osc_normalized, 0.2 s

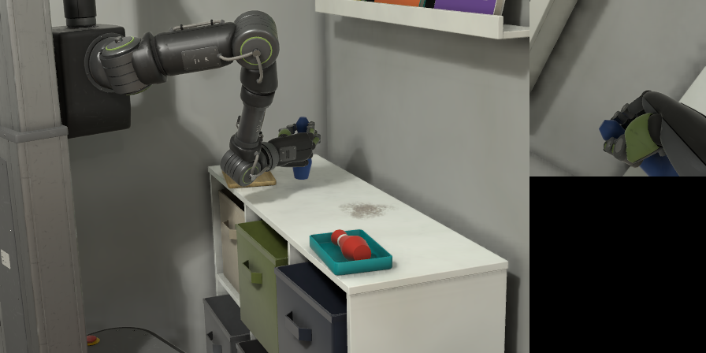R 504 -152 140, 73 66 21, 68 -73 -8, 21, tips 16 31 113, 25 70 114, 6 67 113, -12 48 55, -26 46 51. Camera -742 -1693 546, 57 78 -25, 80 -60 -4

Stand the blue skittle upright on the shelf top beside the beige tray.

[0.000, 0.000, 0.000, 0.000, 0.000, 0.000, 0.86, 0.000, 0.000, 0.000, 0.000, 0.000, 0.000, 0.000, 0.000, 0.000, 0.000, 0.000, 0.000, 0.000, 0.000, 0.000]
